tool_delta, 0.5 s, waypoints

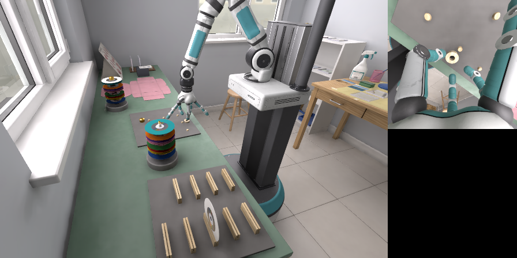R -32 551 1013, 0 100 0, -21 0 98, 54, tips 0 -35 147, 113 -37 129, 21 29 147, -20 28 147, -113 -36 129. Base. Camera 606, 1 54 84, 100 -2 0

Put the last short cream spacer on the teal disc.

R499500530500500500478t500510500i500500500m493490500r507490500l500500500 B500500500
